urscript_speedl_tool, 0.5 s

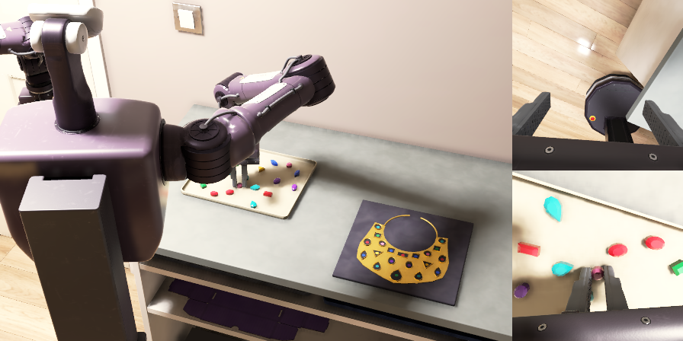R -86 1299 1569, 0 100 0, -100 0 1, 14. L -543 1120 1567, 0 100 0, 100 0 0, 110. Base. Camera 1320, -2 63 78, 100 3 0

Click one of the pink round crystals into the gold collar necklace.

speedl(in_tool([0.010, -0.013, -0.047, 0.00, 0.00, 0.00]), a=5) # right
rq_move(255) # right
speedl(in_tool([0.000, 0.000, 0.000, 0.00, 0.00, 0.00]), a=5) # left
rq_move(0) # left
set_base([0.000, 0.000, 0.000])
